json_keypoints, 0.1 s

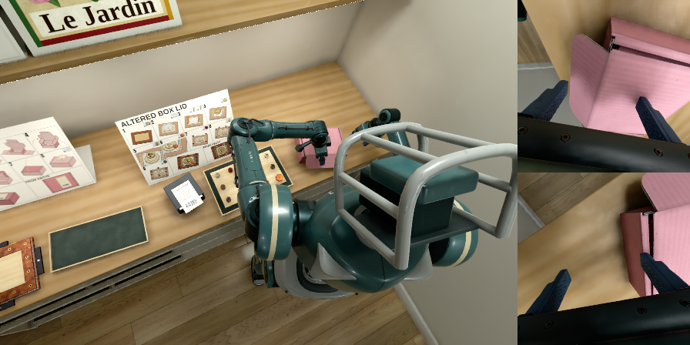R 522 -231 71, -2 21 -98, -14 97 21, 100. L 449 -49 88, 10 -33 -94, 99 16 5, 98. Base. Camera -94 296 1063, 40 -7 -91, 3 -100 9
{"right": {"points": [524.5, -256.8, 187.9, 530.4, -289.4, 57.8, 513.2, -173.1, 83.6]}, "left": {"points": [437.1, -9.6, 200.9, 507.7, -39.3, 91.2, 391.0, -58.0, 85.0]}, "base": [0.0, 0.0, 0.000]}

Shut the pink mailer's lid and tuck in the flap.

{"right": {"points": [523.6, -254.5, 180.0, 528.9, -291.3, 51.1, 512.5, -174.7, 72.8]}, "left": {"points": [419.6, -11.2, 204.7, 498.3, -39.3, 96.7, 370.4, -60.9, 87.4]}, "base": [0.0, -0.1, 0.000]}
